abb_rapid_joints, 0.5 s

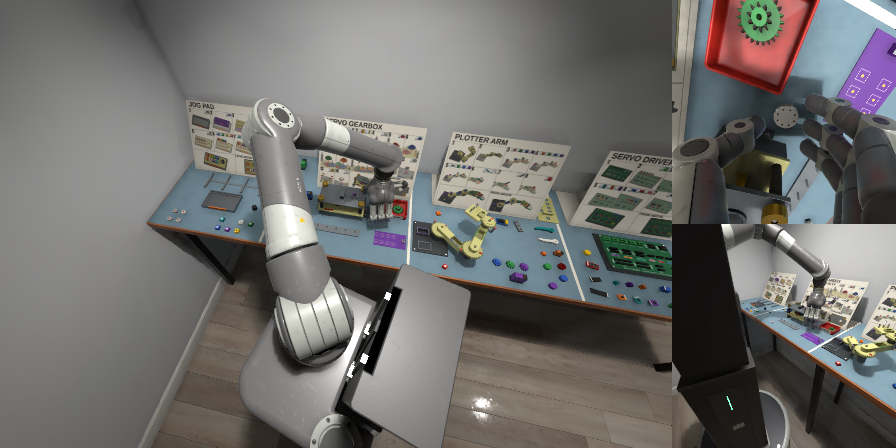R joints 43 68 -59 103 51 67 86, 97 -535 48, -2 3 -100, -55 83 3, 43, tips 0 -34 176, 30 32 178, 0 32 178, -30 32 178. Torso joints 866. Base. Head -64 56. Camera -29 92 873, 25 -50 -83, -90 -44 0
MoveAbsJ [42.7,67.5,-58.8,102.7,50.9,66.9,86.0], vmax, fine, tool0;
g_MoveTo 42.6;
Set_thumb [0.0,-34.1,176.0];
Set_index [30.3,31.8,177.9];
Set_middle [0.0,31.7,178.0];
Set_ring [-30.3,32.0,178.0];
Set_torso [865.7];
Set_base [0.0,0.0,0.0];
Set_head [-64.0,55.9];

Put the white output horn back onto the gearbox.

MoveAbsJ [43.6,69.7,-57.2,102.1,53.7,65.1,85.7], vmax, fine, tool0;
g_MoveTo 15.4;
Set_thumb [0.0,-22.1,176.0];
Set_index [30.3,19.5,177.9];
Set_middle [0.0,19.7,178.0];
Set_ring [-30.3,20.0,178.0];
